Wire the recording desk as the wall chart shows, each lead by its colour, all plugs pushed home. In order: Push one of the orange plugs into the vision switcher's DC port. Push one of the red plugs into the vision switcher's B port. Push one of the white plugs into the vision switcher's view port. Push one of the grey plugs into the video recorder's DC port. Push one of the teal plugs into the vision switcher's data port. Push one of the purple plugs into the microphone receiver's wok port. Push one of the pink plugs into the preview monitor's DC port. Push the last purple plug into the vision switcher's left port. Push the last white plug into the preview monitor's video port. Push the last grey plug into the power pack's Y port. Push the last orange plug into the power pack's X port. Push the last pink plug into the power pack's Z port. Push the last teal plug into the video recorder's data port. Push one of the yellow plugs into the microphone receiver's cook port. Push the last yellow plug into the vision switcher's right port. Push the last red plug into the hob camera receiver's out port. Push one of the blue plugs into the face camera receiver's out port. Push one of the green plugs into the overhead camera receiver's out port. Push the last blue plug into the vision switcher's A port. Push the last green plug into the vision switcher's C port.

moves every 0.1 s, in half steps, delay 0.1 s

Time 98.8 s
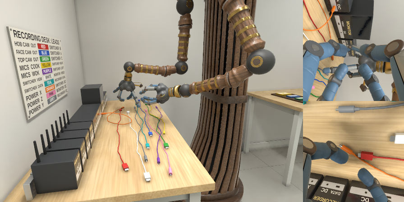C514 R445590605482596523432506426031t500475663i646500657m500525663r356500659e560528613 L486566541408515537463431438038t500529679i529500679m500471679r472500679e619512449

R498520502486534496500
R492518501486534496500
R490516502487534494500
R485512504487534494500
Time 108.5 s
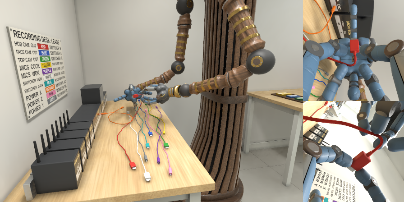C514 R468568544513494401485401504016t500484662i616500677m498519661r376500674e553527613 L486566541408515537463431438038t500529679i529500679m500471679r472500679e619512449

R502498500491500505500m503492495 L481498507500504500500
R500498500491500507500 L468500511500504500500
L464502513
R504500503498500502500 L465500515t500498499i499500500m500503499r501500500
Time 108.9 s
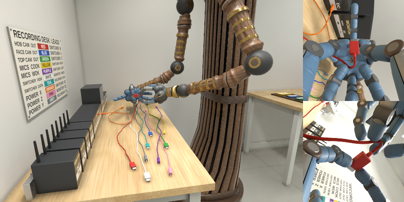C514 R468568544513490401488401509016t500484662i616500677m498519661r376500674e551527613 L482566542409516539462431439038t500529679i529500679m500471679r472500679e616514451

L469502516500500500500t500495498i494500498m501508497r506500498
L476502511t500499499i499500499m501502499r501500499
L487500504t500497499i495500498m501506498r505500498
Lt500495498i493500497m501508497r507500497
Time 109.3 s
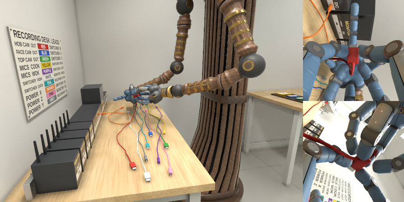C514 R468568544513489402489401510016t500484662i616500677m498519661r376500674e551527612 L475567545410516540461431439032t500525678i525500678m499474678r475500678e612517455

Lt500493497i490500496m501511495r510500496
Lt500503502i504500502m501497502r496500502
Li507500504r493500504
Lt500506503i508500504m500494504r492500504
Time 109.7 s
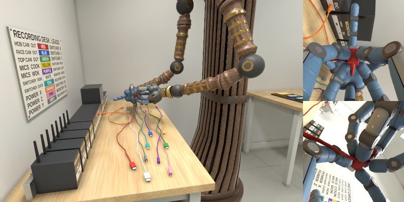C514 R468568544514489402489401510016t500484662i616500677m498519661r376500674e551527612 L475567545410516540461431439024t500522676i521500676m500478676r479500676e612517455

L496500499i503500501m500496502r497500501
L496500499t500496500i496500500m500503501r504500500
L498500500t500493499i490500499m500510499r507500499
Lt500494500i492500500m500508499
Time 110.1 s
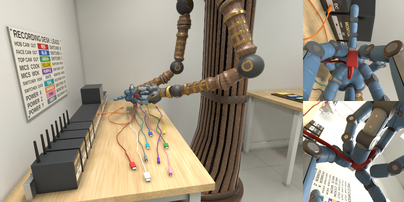C514 R468568544514489402489401510016t500484662i616500677m499519661r376500674e551527612 L474567545409516539461431439035t500526679i527500679m500471680r473500679e612517456

Lt500495500i500500499m500508498r506500499
Lt500495500m500503499r501500500
Lt500498499i493499497m500507497r505500498
Lt500495497i487499496m500511495r509500496
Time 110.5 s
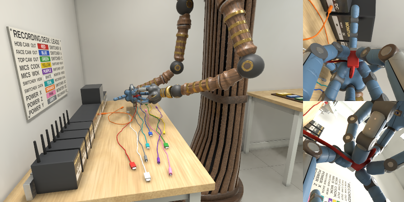C514 R468568544514489402489401510016t500484662i616500677m499519661r376500674e551527612 L474567545409516539461431439023t500519679i523501679m500477680r478500679e612517456

hold
hold
Lm500510496
hold
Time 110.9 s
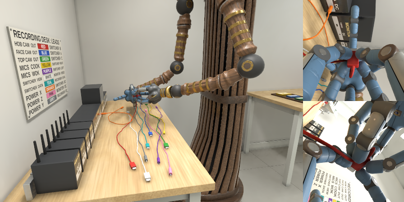C514 R468568544513489402489401510016t500484662i616500677m499519661r376500674e551527612 L474567545409516539461431439021t500519679i518502678m500478679r480501679e612517456

hold
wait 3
L500498498
L501498494
hold
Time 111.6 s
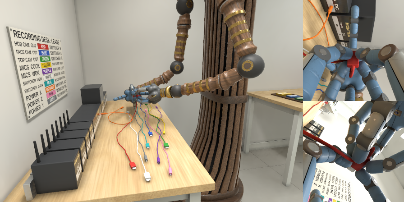C514 R468568544513489402489401510016t500484662i616500677m499519661r376500674e551527612 L474567545409516539461431439020t500519679i517502678m500479679r480501679e612517455

L500498498
Lr508499496
hold
Lt500494497i492498496m500513494r511499495
Li490498495m500514493r512499494
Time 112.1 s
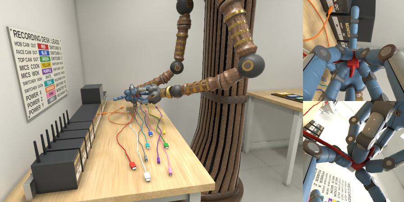C514 R468568544513489402489401510016t500484662i616500677m499519661r376500674e551527612 L474567544409516540461431439020t500518678i516502678m500479679r480501679e612517455

Lt500493497m500515493
hold
Lr512500494
Li489498495r513500494
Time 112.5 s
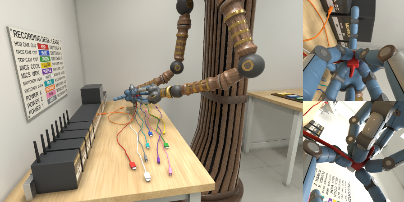C514 R468568544513489402489401510016t500484662i616500677m499519661r376500674e551527612 L474567544409516539461431439019t500517678i516502678m500479679r480500679e612517455

Lt500493496
hold
hold
Ri501500499m501492496 Lt500494497i491498495m500514494r512499494
Rt500501498i510500495m501497498r491500494 Lt500495497m500513494r511499495
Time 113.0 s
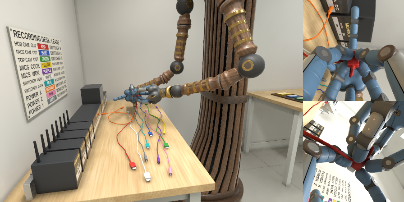C514 R468568544513489402489401510016t500484662i616500677m499519661r376500674e551527612 L474567544409516539461431439018t500517678i516502678m500479680r480500679e612517455

Rt500494500i523500486m501503500r483500488 Li492498495r510500495
Rt500490501i522500486m501507501r479500484 Lt500496498i493498496m500512494
Rt500491501i516500489r482500485 Lm500511495r509500496
Rt500493501i510500492m501505501r489500491 Lt500497499i495498498m500509496r507499497
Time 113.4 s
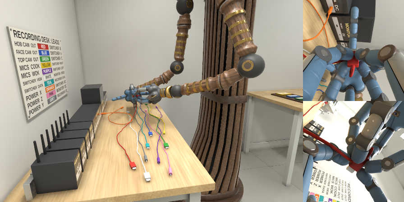C514 R469568544514489402489401510030t500475663i639500663m499525662r360500663e551527613 L474567544409516539461431439019t500517678i516502678m500479680r480501679e612517455

Ri507500495m501502501r495500496 Li496498498
Ri505500496r495500496
R501498504
R499500518
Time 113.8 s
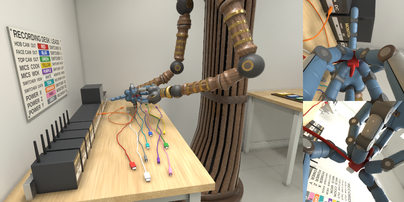C514 R469568544514489402489401510036t500472663i645500659m500527663r355500659e551527613 L474567544409516539461431439019t500518679i516502678m500479680r480501679e612517455

R497504536i502500498 L502506498498500500500
R496506556504502499500t500500501 L505526491494498499500
R498506570510506500500t500501500 L509550483486494498500
R503506575520512499500t500502500 L508568475478490499500
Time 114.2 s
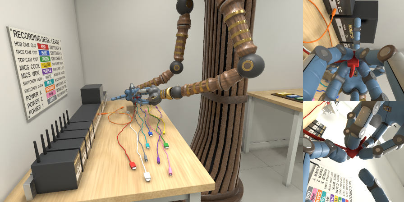C514 R467570553512491401488401508036t500472663i644500660m500527663r355500659e550527613 L474571542409518538462429441019t500518679i516502678m500479680r480501679e612517455

R507504576527516498500 L504574470470490498500
R507502572529516496500 L494566473466490497500
R504502567531516495500 L483552481466492497500
R501502563531518495500 L469536489466494499500
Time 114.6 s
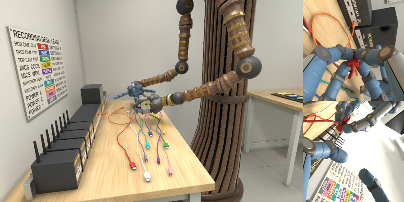C514 R468571569501511401486402489034t500473663i644500659m500527663r355500659e562528618 L473586536407526526465418455019t500518679i516502678m500479680r480501679e613519462

R497504558529518494500 L460522494464496499500
R496506556529516494500 L456510497464498497500
R494506554529516492500 L452502499466500497500t500496498i494498497m500509496r508499496
R490506553529518492500 L448494498466502499500
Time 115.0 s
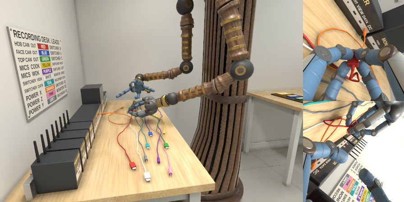C514 R467573583489534407478408468034t500473663i644500659m500527663r355500659e572528621 L464591535407532517465409477019t500518679i516502678m500479680r480501679e612523475

R490508553531518493500 L449492492464504501500
R488508551531518493500 L450488484464504501500m500510495
R489508549529518492500 L451488474464504501500t500495497i493498496r508500496
R489510547529518492500 L456488467465504501500
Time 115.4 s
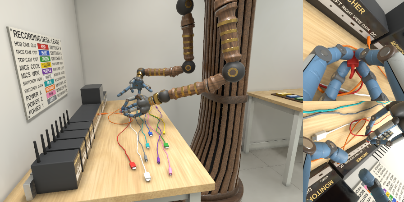C514 R463576595480556419467419452034t500473663i644500659m500527663r355500659e577527623 L452589532407535510465406503018t500518679i516502678m500480679r480501679e605525481

R491510547530518490500 L462490460465504501500
R491508545529520492500e513498510 L465492450464502501500t500496498
R492506543529520492500e514498512 L470496443464502501500
R494506542529520494500 L477500436466502499500
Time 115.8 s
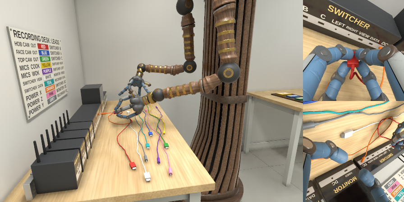C514 R461579606474573437455433441034t500473663i644500659m500527663r355500659e579527624 L443588523407537503466411529018t500517678i516502678m500480679r480501679e599526482

R494504540529520494500 L482502431466502499500
R497502536531522497500 L485502427466500499500
R498500530531522499500 L487504423466500497500
R500498524528522500500 L489506424464500497500
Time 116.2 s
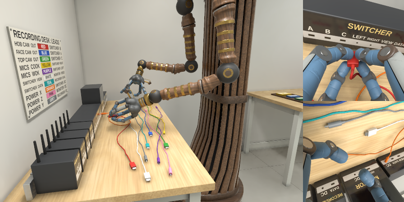C514 R459581616469586459442449436034t500473663i644500659m500527663r355500659e583526626 L439589507407537494465422552018t500517678i516503678m500480679r480501679e598526481

R501494518528522502500 L486510429468500495500
R504490515530522504500 L477520450480498497500
R503486509525522506500 L472526472490500499500
R504486503519516507500 L476522486i494497497m500509496r507499497
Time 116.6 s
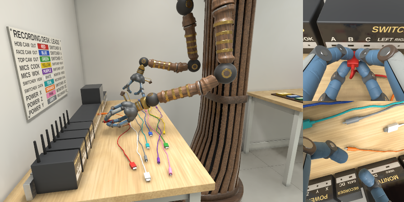C514 R459579621462591484433461437034t500473663i644500659m500527663r356500659e588525627 L435592494408538487463434566018t500517678i516503678m500480679r480501679e595527482

R504488501513510508500 L484514496t500497498i496497498m500508497r506499497
L494506499
hold
R502498498500500500500 Lt500497499i495497498
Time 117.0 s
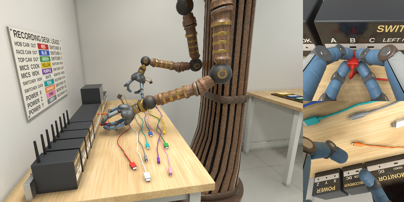C514 R459578622458590493430463439034t500473663i644500659m500527663r356500659e592524628 L431595493408538487463435566019t500518678i516502678m500480680r480501679e590528485

L502500500
L500502500500498502500
L494506499501496504500r505500498
L488508498501494506500m500507496
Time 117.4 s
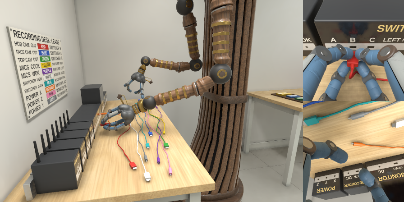C514 R459578621458591493430463439034t500473663i644500659m500527663r356500659e592524628 L431596493408537486463434566018t500518679i516502679m500480680r480500679e590528485

L484508498501494506500
L488508498503494507500m500507497
L496504499
L500500500
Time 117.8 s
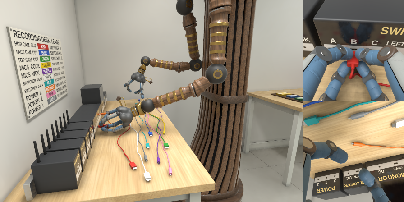C514 R459578621458591493430463439034t500473663i644500659m500527663r356500659e592524628 L428598492407533483464432563019t500518679i516502679m500480680r480501679e586528489

hold
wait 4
L500498498
hold
hold
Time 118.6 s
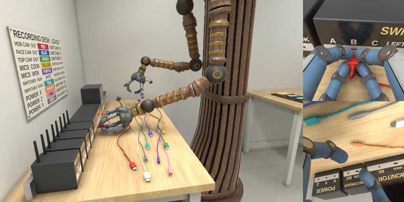C514 R459578621458591493430463439034t500473663i644500659m500527663r356500659e592524628 L428598492407533483464432563019t500518679i516502679m500480680r480501679e585528489

L502498498496502499500m501508497r505500498
L500498498494504499500
L496502499
L494504499
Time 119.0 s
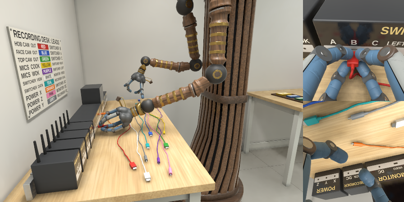C514 R459578621458591493430463439034t500473663i644500659m500527663r356500659e592524628 L427597492407533483464433565018t500518679i516502679m500480680r480501679e585528489

L494502499
hold
L498500498500500498500
L498502498501500496500i495498497m502508496
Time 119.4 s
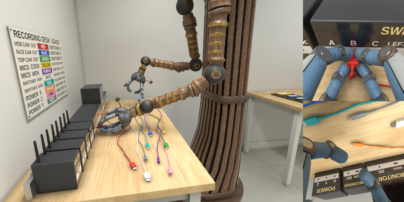C514 R459578621458591493430463439034t500473663i644500659m500527663r356500659e592524628 L426598492407533484464433566018t500517679i516502679m500480680r480501679e584528490

L498502498501500494500
L498502500501500494500
L498500500501500496500i495497497m502509495r506501497
Li494497497
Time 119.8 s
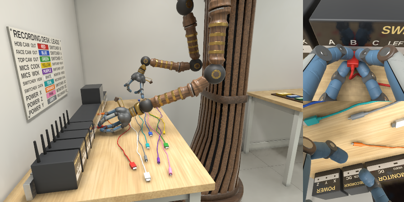C514 R459578621458591493430463439034t500473663i644500659m500527663r356500659e592524628 L426599492408537484462434565018t500517678i516503678m500480680r480500679e584528490

hold
hold
L498504498508500499500t500493496i488497494m502514492r512501494
L499506496516500500500t500487493i480497489m502522487r520501489
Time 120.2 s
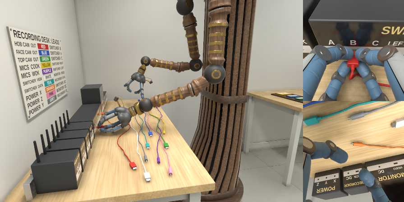C514 R459578621458591493430463439034t500473663i644500659m500527663r356500659e592524628 L426599492409537484462434565017t500517678i516503678m500480680r480501679e584528490

L500504498512500502500t500484491i476497485m502527483r525501485
Lt500485491
Li476496485m501526484
Li476495485
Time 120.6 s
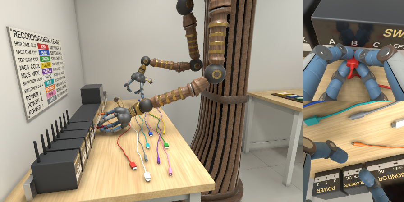C514 R459578621458591493430463439034t500473663i644500659m500527663r356500659e592524628 L426599492408537486463429560014t500515677i516504678m501482679r482500678e584528490

L500506500502500498500
L500508500508500499500
L500508502514502500500i475494484r523503486
L497508504512502500500
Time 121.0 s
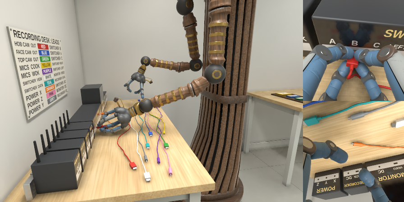C514 R459578621458590493430463439034t500473663i644500659m500527663r356500659e592524628 L426599491408537487463428558013t500515677i516504678m501483679r482499678e584528490

L493510503
L491510503t500487492i475493484r523504486
L488510502t500486491i476496485m499524484r524501485
L486510502
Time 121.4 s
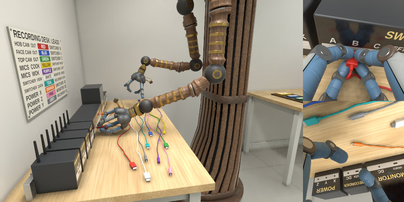C514 R459577621458590493430463439034t500473663i644500659m500527663r356500659e592524628 L426599491408537489463424554013t500515677i516504678m501483679r482499678e584528490

L484510502
L482510501
L482510501
hold
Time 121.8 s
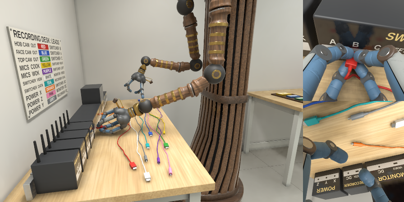C514 R459577621458590493430463439034t500473663i644500659m500527663r356500659e592524628 L425599491408537489463424554011t500514676i517504678m499483678r483497677e583528490

hold
L486510502
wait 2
L493510507t500486492i472496483m501527483r526503484
L500510512i472496482m501528482r526503483
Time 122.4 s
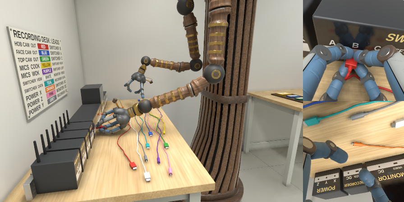C514 R459577621458590493430463439034t500473663i644500659m500527663r356500659e592524628 L424599491408537489463424554011t500513676i517504678m499483678r483497677e582528491

L502510512t500485491
Li471496481
L497508510
L491510509
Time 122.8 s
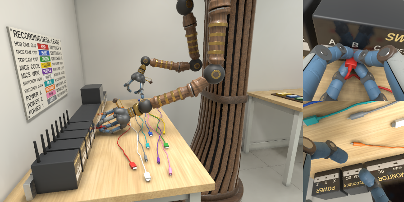C514 R459578621458591493430463439034t500473663i644500659m500527663r356500659e592524628 L424599491408537489463424554011t500514676i517504679m499483678r483497677e583528490

L484510510
R500500500 L480510509
L481510507
hold
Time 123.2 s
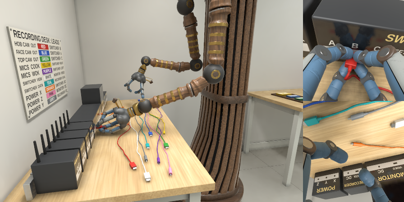C514 R459577621458590493430463439034t500473663i644500659m500527663r356500659e592524628 L424599491408537489463424554010t500513676i517503678m498483678r483497677e582528491

hold
L495504503t500490494i476497486m502523486r521503488
L506500501t500492496i480497489m502519489r518503491
L508498499t500494497i483497490m502516491r515503492
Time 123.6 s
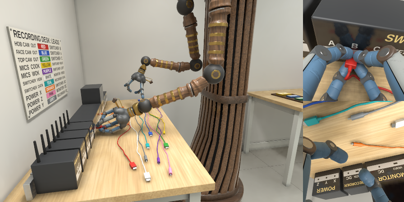C514 R459578621458591493430463439034t500473663i644500659m500527663r356500659e592524628 L424599492408537489463425554011t500513676i517503679m498483678r483497678e583528490

Lt500496498i488498494m502511494r511502495
Lt500498499i496499498m501504498r504501498
L502500500t500500499i501500500m500500499r500500499
Lt500501499i502500500m500499499r499500499
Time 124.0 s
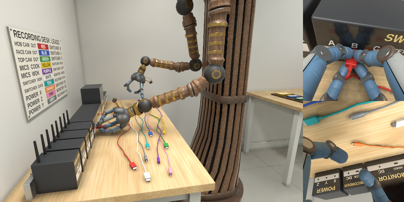C514 R459578621458591493430463439034t500473663i644500659m500527663r356500659e592524628 L424598492408538490463425554014t500514677i517503679m497481679r481497678e583528490

L502500500t500502499i503499500m500499499r499500499
Lt500502500i503499500m501499500r499500500
Lt500506501i508499500m501494500r495501500
L506498499t500508502i509498500m502493500r493502501
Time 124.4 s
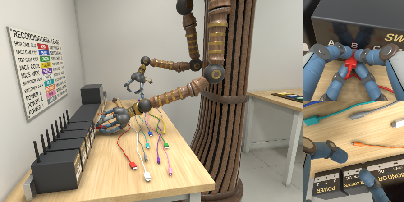C514 R459578621458591493430463439034t500473663i644500659m500527663r356500659e592524628 L424599492408538490463425554017t500517676i520503679m497480679r480497678e583528490

L508494499t500508502i507498500m502494500r495502501
L512492502i503498501r497502501
L518488503t500503501
L524484504i499499500r499501500
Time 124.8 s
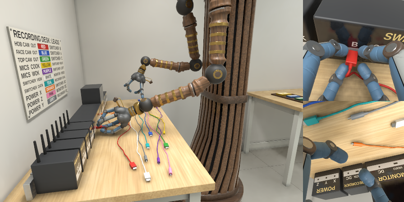C514 R459578621458591493430463439034t500473663i644500659m500527663r356500659e592524628 L426598492408538490463425554033t500525678i528501679m499473679r474499679e585528489

L526482504
L518488501
Lm501501500
hold
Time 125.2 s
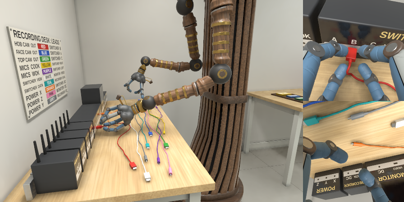C514 R459578621458591493430463439034t500473663i644500659m500527663r356500659e592524628 L430595492408538490463425554035t500526679i527500679m500472679r474500679e590528486

Lm501502499
Lm500503499
L500502500494500497500t500501500i501500500m500502499r499500500
L494508499485502494500
L490512499481504491500t500501500m500502498
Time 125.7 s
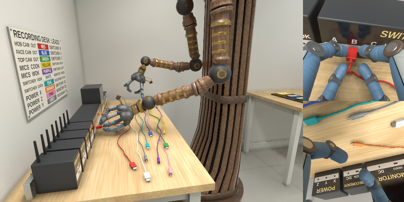C514 R459578621458591493430463439034t500473663i644500659m500527663r356500659e592524628 L430596492409539489462427557035t500527679i527500679m500472679r473500679e590528486

L488510496483504491500r499500500
L486508496489502494500m500499500
L488508498494502497500
L492504497
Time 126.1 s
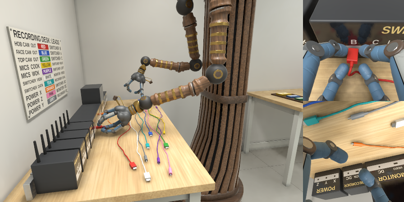C514 R459578621458591493430463439034t500473663i644500659m500527663r356500659e592524628 L426598492410542487460436566035t500528679i528500679m500473678r472500679e585528488

L498500498
hold
hold
Lt500495500i495500500m500505500r505500500
Lt500489500i489500500m500510500r511500500
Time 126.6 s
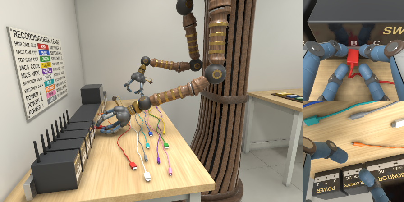C514 R459578621458591493430463439034t500473663i644500659m500527663r356500659e592524628 L426599491410542487460436566035t500527679i528500679m500472679r472500679e584528488

Lt500498499i497500499m500503499r503500499
Lt500496498i493500497m500507497r507500497
Lm500504497r503500497
Lt500496499i495500498m500506498r505500498
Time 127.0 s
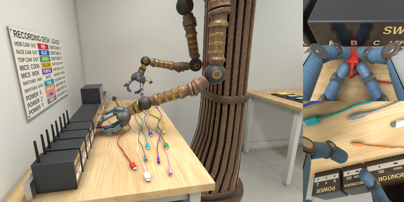C514 R459578621458591493430463439034t500473663i644500659m500527663r356500659e592524628 L426599491410542487460436566023t500521678i520500678m500478678r479500678e584528488

L502498500i496500499r504500499
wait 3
L500500502
L497502504
Lr504500498
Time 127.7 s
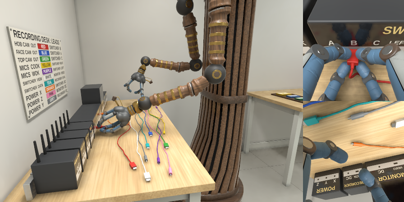C514 R459578621458591493430463439034t500473663i644500659m500527663r356500659e592524628 L426599491410542487460436566021t500519678i519500678m500479678r480500678e584528489

Li496499498m500506497r505500498
hold
hold
L500502502t500493497i490499495m501512494r511500494
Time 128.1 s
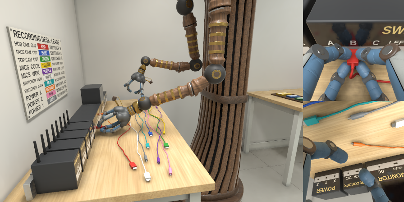C514 R459578621458591493430463439034t500473663i644500659m500527663r356500659e592524628 L425599492410542487460436566020t500519678i519500677m499479678r480500678e584528489

Lt500487493i481499489m501521488r521500488
L496502501t500483490i474499484m501527483r527500483
L492504501
L490504500
